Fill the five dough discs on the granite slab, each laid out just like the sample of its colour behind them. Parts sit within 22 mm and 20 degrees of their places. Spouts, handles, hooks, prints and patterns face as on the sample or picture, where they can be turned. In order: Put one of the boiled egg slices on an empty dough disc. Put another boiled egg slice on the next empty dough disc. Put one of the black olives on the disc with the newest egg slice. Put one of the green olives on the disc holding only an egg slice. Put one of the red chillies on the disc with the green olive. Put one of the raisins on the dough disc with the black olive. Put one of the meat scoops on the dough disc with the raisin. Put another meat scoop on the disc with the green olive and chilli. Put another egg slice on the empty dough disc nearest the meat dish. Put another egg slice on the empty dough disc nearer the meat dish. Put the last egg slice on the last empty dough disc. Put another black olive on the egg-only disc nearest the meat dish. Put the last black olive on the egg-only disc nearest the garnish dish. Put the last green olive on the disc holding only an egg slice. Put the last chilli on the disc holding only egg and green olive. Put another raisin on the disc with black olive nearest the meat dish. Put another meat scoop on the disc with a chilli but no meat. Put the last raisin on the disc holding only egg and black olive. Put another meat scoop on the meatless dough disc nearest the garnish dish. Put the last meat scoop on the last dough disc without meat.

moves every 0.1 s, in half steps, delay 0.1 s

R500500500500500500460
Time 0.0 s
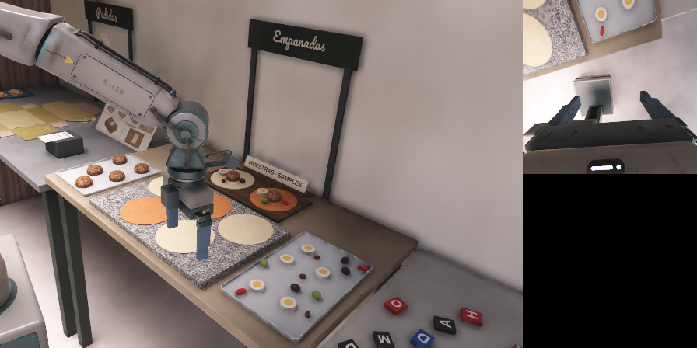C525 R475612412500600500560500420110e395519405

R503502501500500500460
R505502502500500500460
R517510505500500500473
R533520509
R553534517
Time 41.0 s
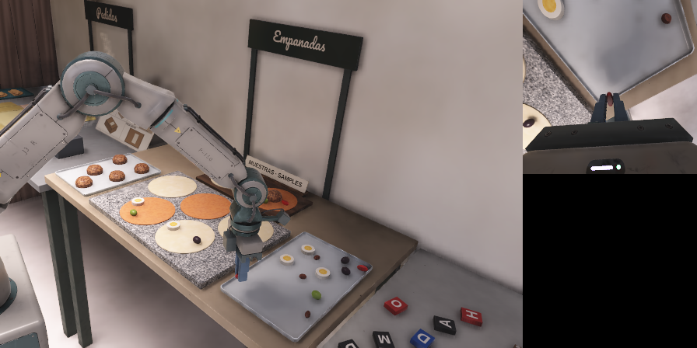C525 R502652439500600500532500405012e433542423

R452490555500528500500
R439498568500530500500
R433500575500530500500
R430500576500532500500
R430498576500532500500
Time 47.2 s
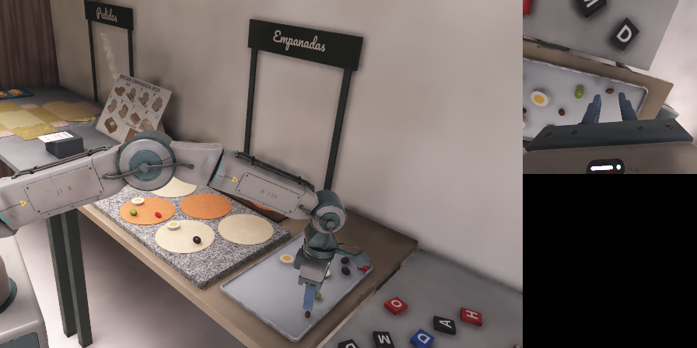C525 R542656423501600500464500407032e457575418

R499534503500500500497
R498532501
R500526500500500500497
R499518498
R500512500
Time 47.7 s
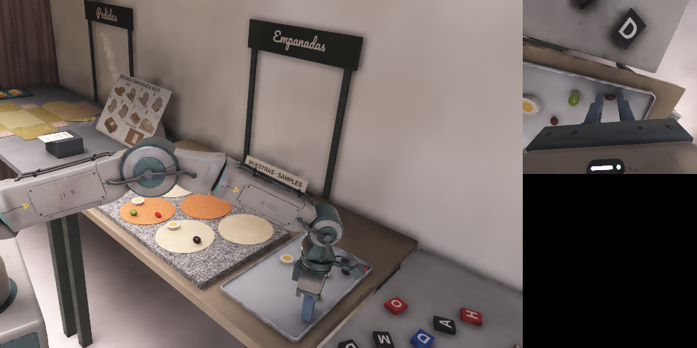C525 R542663424500600500464500407026e459578419

hold
hold
R500498500500500500497
hold
R500500500500500500497
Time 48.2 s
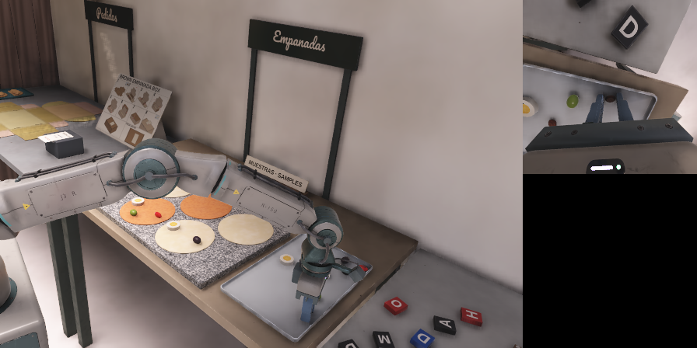C525 R542664424500600500464500407023e459579419

hold
R500500500500500500497
hold
hold
R499492498
R500482500
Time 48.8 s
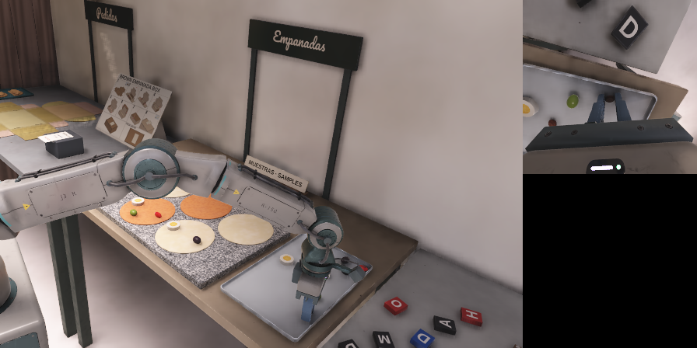C525 R542664424500600500464500407018e459578419

R500468500
R500460500
R500462500
R500470500
R500484500
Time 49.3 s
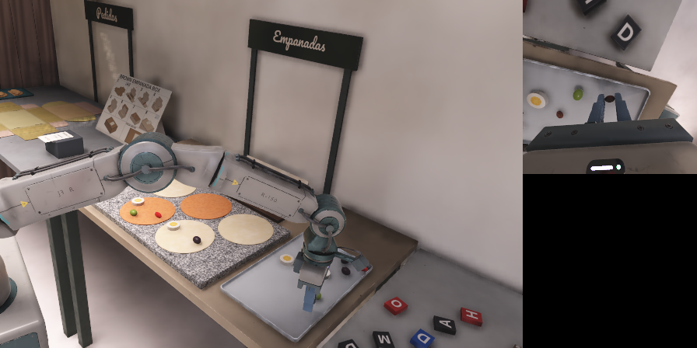C525 R542655424500600500464500407018e457575418

hold
hold
R497494503500498500500
R490488508500494500500
R473484518500484500500
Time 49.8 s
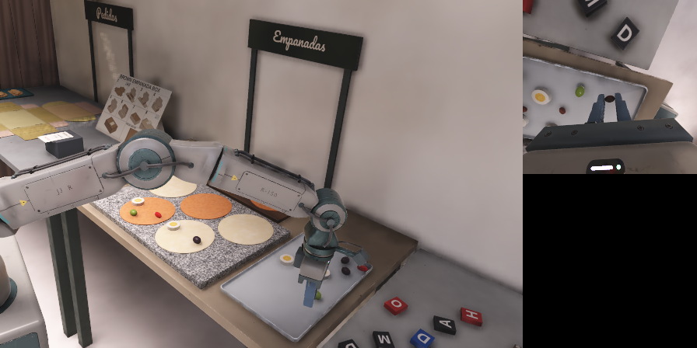C525 R541653424500600500466500406018e456573419

R453486528500476500500
R432490541498470501500
R418494550498468501500
R410498558500466500500
R406498557501466502500
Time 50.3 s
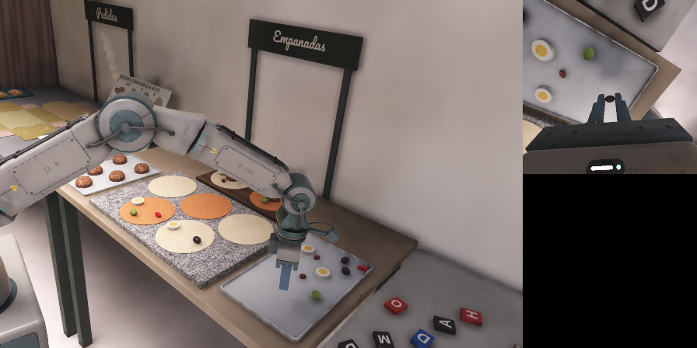C525 R523651436501600500493500400018e444555424

R406498557501466502500
R406500559500466500500
R406500559500466500500
R406498559501466502500
R406498559501466502500
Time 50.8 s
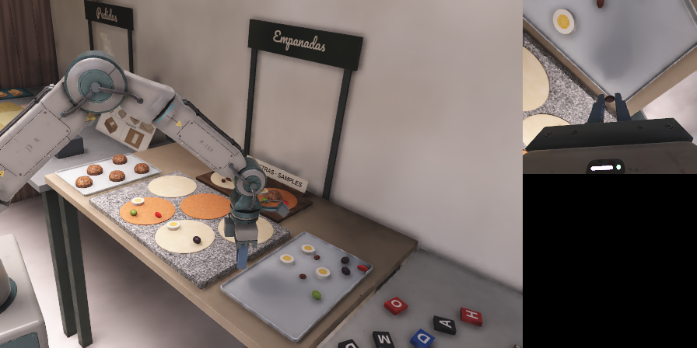C525 R497651451501600500525500403018e430541428

R406500559500466500500
R406500557498466501500
R406498559499466503500
R408498558501468502500
R408502558500468500500
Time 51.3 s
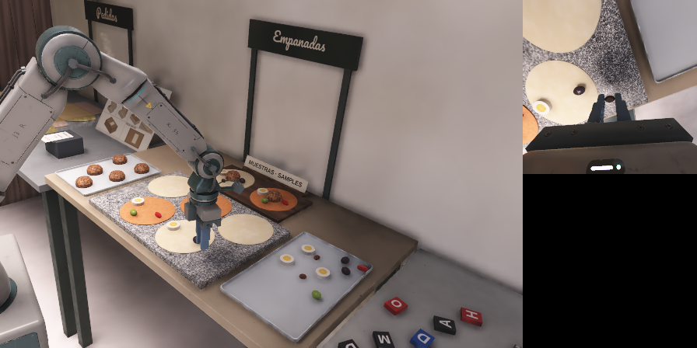C525 R472651467500600500554500416018e417533432

R414510552500466500500
R425520546501468502500
R448528531501474502500
R467534520500482500500
R484528510
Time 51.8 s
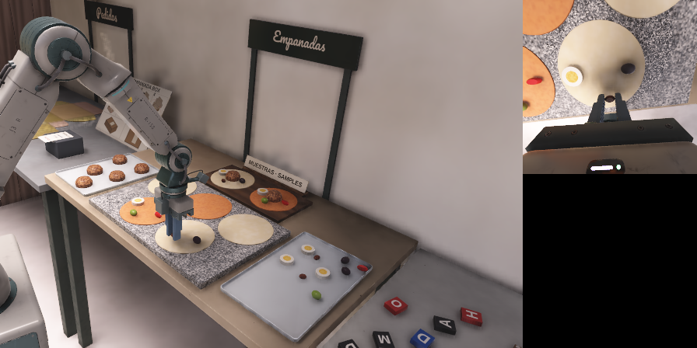C525 R455657478500600500574499432018e413533437

R495520504500498500500
R500510500
R500506500501500502511
hold
R502500499500500500500
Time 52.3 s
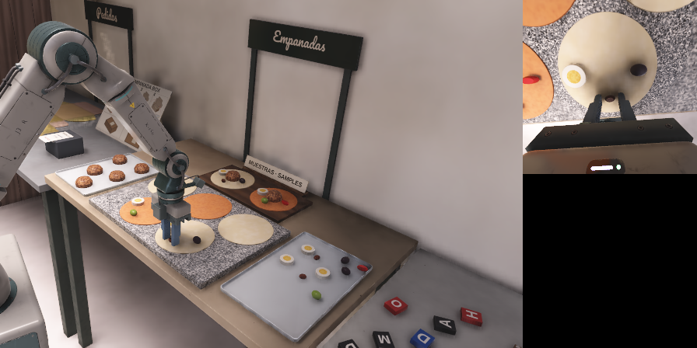C525 R454660478500600500574500433029e414534438

hold
hold
R498488501
R496476506
R489466517500506500500
R479464531500510500500
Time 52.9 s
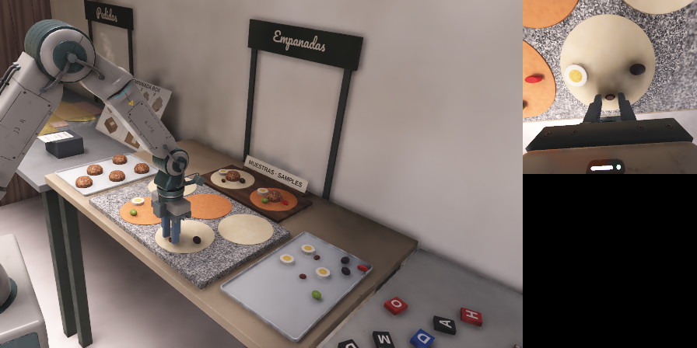C525 R454656479500600500574500433029e412532437

R464472553500514500500
R449484571500516500539
R442496582500518500500
R440500587500518500500
R439500590500518500500
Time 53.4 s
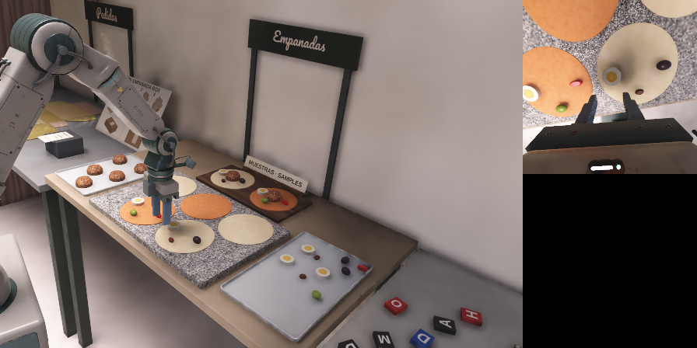C525 R441651496500600500563500423068e404533446

R437500591500518500500
R437500591500518500500
R437500591502518499500
R437502591502518499500
R436502589500516500500
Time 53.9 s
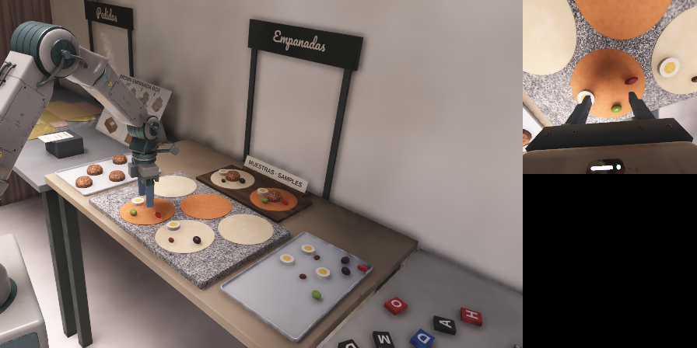C525 R424651521500600500549500413068e396539460

R439500590500516500500
R439500590500518500500
R437500591502518499500
R437500591502518499500
R437500591500518500500
